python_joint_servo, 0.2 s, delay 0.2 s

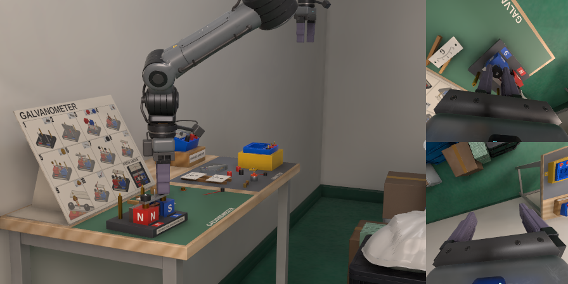R joints -30 108 15 103 -70 11 112, 392 -526 427, 0 0 -100, 0 100 0, 94. L joints 0 55 -17 63 -59 -24 101, 311 576 89, 0 0 -100, -63 77 0, 23. Torso joints 727. Base. Camera -483 1720 452, 49 -85 -18, -87 -50 1
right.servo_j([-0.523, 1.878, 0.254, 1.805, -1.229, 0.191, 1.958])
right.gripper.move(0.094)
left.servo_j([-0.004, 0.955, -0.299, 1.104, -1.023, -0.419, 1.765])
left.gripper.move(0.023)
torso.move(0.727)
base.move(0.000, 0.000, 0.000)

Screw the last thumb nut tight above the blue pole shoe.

right.servo_j([-0.524, 1.879, 0.254, 1.805, -1.228, 0.192, 1.958])
left.servo_j([0.069, 1.031, -0.503, 1.123, -0.968, -0.317, 1.124])
left.gripper.move(0.000)
